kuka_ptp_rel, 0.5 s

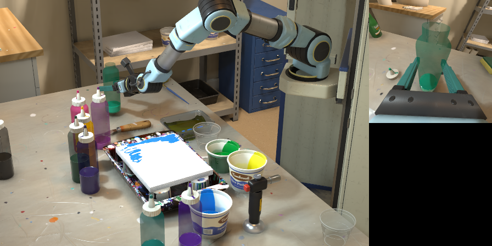R joints 41 60 -33 100 -105 35 -15, 291 -819 871, -44 -83 -35, -89 47 0, 57. Torso joints 637. Camera 2146 74 1786, -84 -27 -46, -31 95 0

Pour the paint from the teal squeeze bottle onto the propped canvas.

PTP_REL {A1 -6.98, A2 -12.72, A3 -0.66, A4 12.05, A5 -8.67, A6 1.87, A7 5.40}
GRIP(47.1)
